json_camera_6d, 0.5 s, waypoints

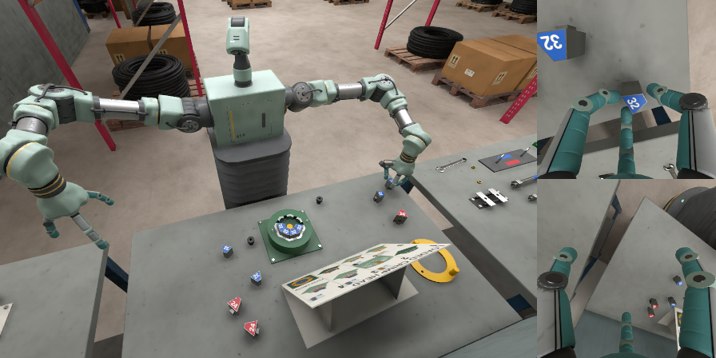R -478 124 638, 0 69 73, 95 -22 20, 142, tips 0 -82 147, 71 41 147, -71 41 147. L 570 18 1094, 0 68 73, -46 -65 61, 35, tips 0 41 147, 15 -9 146, -15 -9 147. Base. Camera 1702, 0 -69 -73
{"right": {"position": [-0.478, 0.124, 0.638], "rotation": [-0.300, -0.694, 0.654, 0.954, -0.220, 0.204], "gripper": 0.142, "thumb": [0.000, -0.082, 0.147], "index": [0.071, 0.041, 0.147], "middle": [-0.071, 0.041, 0.147]}, "left": {"position": [0.570, 0.018, 1.094], "rotation": [-0.890, 0.336, -0.309, -0.457, -0.650, 0.608], "gripper": 0.035, "thumb": [0.000, 0.041, 0.147], "index": [0.015, -0.009, 0.146], "middle": [-0.015, -0.009, 0.147]}, "base": [0.000, 0.000, 0.000]}

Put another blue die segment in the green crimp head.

{"right": {"position": [-0.478, 0.124, 0.638], "rotation": [-0.300, -0.694, 0.655, 0.954, -0.220, 0.203], "gripper": 0.142, "thumb": [0.000, -0.082, 0.147], "index": [0.071, 0.041, 0.147], "middle": [-0.071, 0.041, 0.147]}, "left": {"position": [0.570, 0.018, 1.094], "rotation": [-0.890, 0.336, -0.309, -0.456, -0.650, 0.608], "gripper": 0.013, "thumb": [0.000, 0.010, 0.144], "index": [0.015, -0.008, 0.146], "middle": [-0.015, -0.009, 0.147]}, "base": [0.000, 0.000, 0.000]}
